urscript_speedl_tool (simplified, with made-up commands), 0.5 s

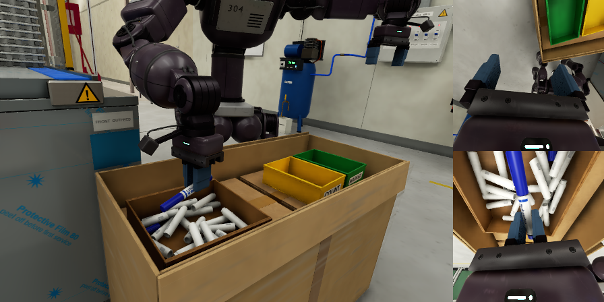R -48 224 465, 1 100 -1, -78 2 63, 15. L 517 -49 866, 0 100 0, -97 0 -23, 94. Camera 754, 2 32 95, 100 -6 0

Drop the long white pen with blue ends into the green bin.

right: speedl(in_tool([-0.092, -0.019, -0.019, 0.04, 0.01, -0.16]), a=5)
right: rq_move(220)
left: speedl(in_tool([0.000, 0.000, 0.000, 0.00, 0.00, 0.00]), a=5)
left: rq_move(0)
